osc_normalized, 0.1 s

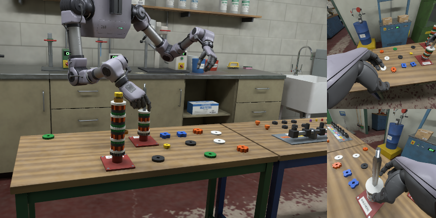R 492 -186 166, -3 45 -89, 100 -2 -5, 36, tips 16 10 124, 23 79 126, 5 44 67, -12 41 59, -27 39 54. L 482 317 322, -18 -42 -89, -95 31 5, 45, tips 15 -17 124, 23 -77 125, 5 -77 125, -11 -40 66, -27 -38 59. Base. Camera 1377 -1170 493, -60 77 -24, 78 62 6

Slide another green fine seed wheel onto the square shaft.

[-0.038, -0.059, 0.008, -0.001, 0.001, 0.012, 0.08, 0.000, -0.014, 0.000, 0.000, 0.021, 0.000, 0.000, 0.000, 0.012, 0.000, 0.000, 0.013, 0.000, 0.000, 0.013, 0.000, 0.000, 0.000, 0.000, 0.000, 0.000, 0.07, 0.000, 0.000, 0.000, 0.000, 0.000, 0.000, 0.000, 0.000, 0.000, 0.000, 0.000, 0.000, 0.000, 0.000, 0.000, 0.000, 0.000, 0.000]
